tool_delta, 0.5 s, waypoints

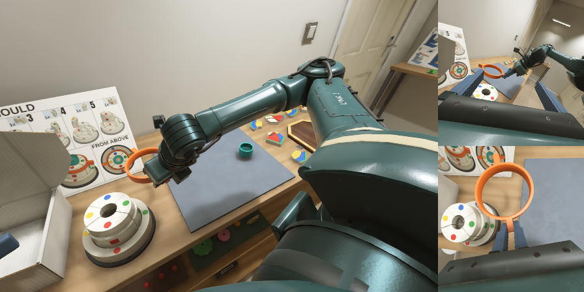R -136 374 331, -37 87 34, 67 0 74, 13. L -297 239 129, 57 7 82, 81 -18 -55, 110. Base. Camera 517, 0 64 77, 100 0 0

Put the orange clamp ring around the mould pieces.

R506455503542500426487 L500500500 B500500500
